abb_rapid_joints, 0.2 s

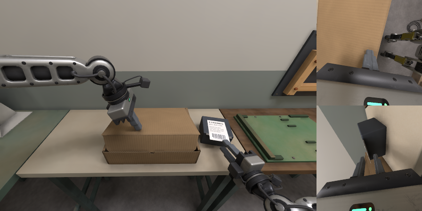R joints 61 73 -120 126 -59 -63 40, 412 -254 936, 97 18 -16, -17 4 -98, 26. L joints 105 39 -105 107 -72 64 -25, 423 69 1036, 1 -34 -94, -100 -2 0, 0. Torso joints 461. Base. Head 0 37. Camera 127 0 1348, 80 0 -61, 0 -100 0
T_ROB_R: MoveAbsJ [60.6,72.9,-120.5,126.3,-59.3,-62.9,40.4], vmax, fine, tool0;
T_ROB_R: g_MoveTo 25.6;
T_ROB_L: MoveAbsJ [104.6,38.6,-104.7,106.9,-72.2,63.5,-25.4], vmax, fine, tool0;
T_ROB_L: g_MoveTo 0.0;
Set_torso [460.7];
Set_base [0.0,0.0,0.0];
Set_head [0.0,37.2];

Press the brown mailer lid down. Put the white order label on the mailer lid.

T_ROB_R: MoveAbsJ [61.8,71.0,-118.8,124.2,-56.4,-61.2,40.0], vmax, fine, tool0;
T_ROB_L: MoveAbsJ [102.3,38.7,-106.6,107.7,-75.0,60.6,-25.5], vmax, fine, tool0;
Set_base [-0.2,0.0,0.0];
